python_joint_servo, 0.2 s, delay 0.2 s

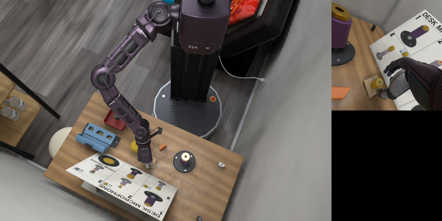R joints 71 46 -117 90 -157 33 -97, 520 -194 858, 0 0 -100, 99 17 0, 42, tips 13 12 104, 20 66 105, 5 66 105, -8 34 55, -18 33 50. Torso joints 784. Base. Camera 751 -81 2092, -36 -4 -93, -7 100 -2
arm.servo_j([1.246, 0.797, -2.041, 1.575, -2.745, 0.572, -1.691])
arm.gripper.move(0.042)
arm.move_thumb(0.013, 0.012, 0.104)
arm.move_index(0.020, 0.066, 0.105)
arm.move_middle(0.005, 0.066, 0.105)
arm.move_ring(-0.008, 0.034, 0.055)
arm.move_little(-0.018, 0.033, 0.050)
torso.move(0.784)
base.move(0.000, 0.000, 0.000)

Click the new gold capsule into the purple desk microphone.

arm.servo_j([1.180, 0.759, -2.017, 1.491, -2.789, 0.536, -1.669])
arm.gripper.move(0.036)
arm.move_thumb(0.013, 0.013, 0.104)
arm.move_index(0.020, 0.065, 0.105)
arm.move_middle(0.005, 0.065, 0.105)
arm.move_ring(-0.009, 0.033, 0.055)
arm.move_little(-0.018, 0.032, 0.049)
